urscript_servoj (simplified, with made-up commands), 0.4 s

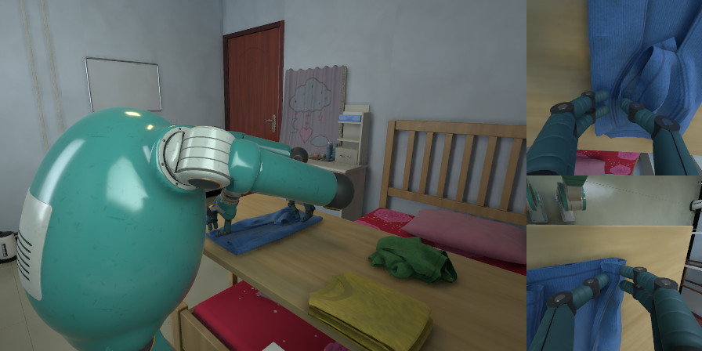R joints 76 42 -78 131 57 -61 20, 284 51 851, 2 50 -86, 4 86 50, 15, tips 0 -17 145, 12 15 146, -12 15 146. L joints 103 6 -86 41 90 -73 -35, 572 -101 856, 14 -1 -99, 4 100 0, 14, tips 0 16 145, 12 -15 146, -12 -15 146. Torso joints 463. Base. Camera -298 -691 1273, 72 65 -24, 67 -74 1
right: servoj([1.3195, 0.7274, -1.3526, 2.2859, 1.0029, -1.0677, 0.3414])
right: rq_move(225)
right: set_thumb([0.000, -0.017, 0.145])
right: set_index([0.012, 0.015, 0.146])
right: set_middle([-0.012, 0.015, 0.146])
left: servoj([1.7899, 0.0986, -1.5086, 0.7169, 1.5699, -1.2807, -0.6154])
left: rq_move(227)
left: set_thumb([0.000, 0.016, 0.145])
left: set_index([0.012, -0.015, 0.146])
left: set_middle([-0.012, -0.015, 0.146])
set_torso([0.463])
set_base([0.000, 0.000, 0.0000])

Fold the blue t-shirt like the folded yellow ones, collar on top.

right: servoj([1.3237, 0.7352, -1.3478, 2.2909, 1.0129, -1.0679, 0.3390])
right: rq_move(205)
right: set_thumb([0.000, -0.021, 0.146])
right: set_index([0.012, 0.020, 0.146])
right: set_middle([-0.012, 0.021, 0.147])
left: servoj([1.7926, 0.0858, -1.5053, 0.7012, 1.5703, -1.2835, -0.6185])
left: rq_move(205)
left: set_thumb([0.000, 0.021, 0.146])
left: set_index([0.012, -0.020, 0.146])
left: set_middle([-0.012, -0.021, 0.147])
set_base([0.000, 0.000, 0.0002])
